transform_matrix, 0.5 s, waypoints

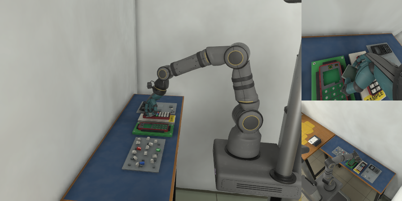R 476 -63 51, -5 47 -88, 61 -69 -40, 25, tips 13 14 90, 14 65 91, 5 38 54. Base. Camera 277 1026 538, 17 -92 -35, -98 -18 0
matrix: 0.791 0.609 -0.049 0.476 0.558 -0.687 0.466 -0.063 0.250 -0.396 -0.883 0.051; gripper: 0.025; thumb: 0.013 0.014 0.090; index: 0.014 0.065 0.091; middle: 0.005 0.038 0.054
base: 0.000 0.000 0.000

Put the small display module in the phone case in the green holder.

matrix: 0.966 0.123 0.228 0.483 0.089 -0.984 0.157 -0.019 0.244 -0.131 -0.961 0.036; gripper: 0.010; thumb: 0.013 0.018 0.089; index: 0.014 0.061 0.090; middle: 0.005 0.037 0.055
